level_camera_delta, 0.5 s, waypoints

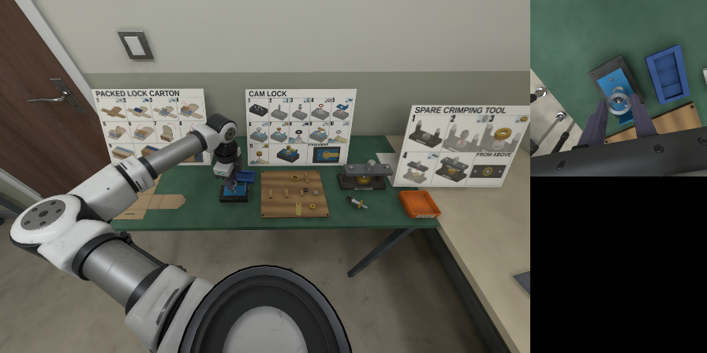R -115 549 437, 0 100 -1, 25 1 97, 32. Base. Head 0 50. Camera 633, 0 77 64, 100 0 0

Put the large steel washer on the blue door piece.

R501524500500499500469 B500500500
